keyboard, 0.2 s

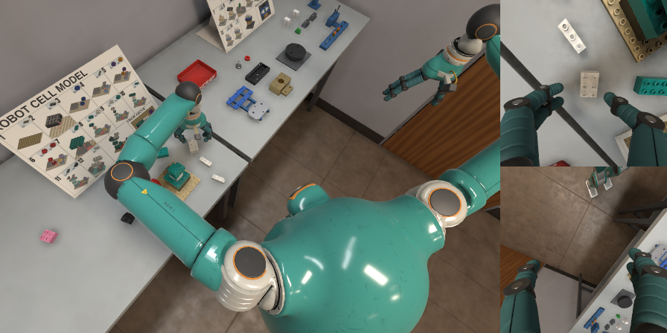R 541 531 511, 0 100 1, -100 0 8, 126, tips 0 -75 146, 12 74 147, -12 74 147. L -105 819 503, 0 100 0, -96 0 -28, 59, tips 0 39 145, 12 -38 147, -12 -38 147. Base. Camera 875, 11 89 44, 99 -12 0

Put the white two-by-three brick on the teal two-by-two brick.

L> a8 f10 s2 x10 thumb 0 -5 1 index 0 6 0 middle 0 6 0
